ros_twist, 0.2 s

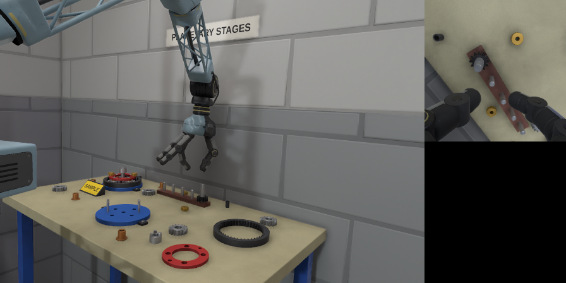R 777 -178 141, -4 6 -100, -61 79 7, 33, tips 0 -30 176, 30 122 159, 0 27 178, -30 122 159. Base. Camera -239 -569 348, 94 31 -11, 32 -95 5

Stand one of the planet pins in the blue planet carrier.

twist: {linear: {x: 0.027, y: 0.022, z: -0.112}, angular: {x: -0.01, y: 0.02, z: -0.06}}
gripper: {position: 0.012}
thumb: {thumb_x: 0.000, thumb_y: 0.040, thumb_z: -0.020}
index: {index_x: 0.000, index_y: -0.021, index_z: 0.015}
middle: {middle_x: 0.000, middle_y: -0.066, middle_z: -0.030}
ring: {ring_x: 0.000, ring_y: -0.021, ring_z: 0.015}
cmd_vel: {linear: {x: 0.000, y: 0.000}, angular: {z: 0.00}}
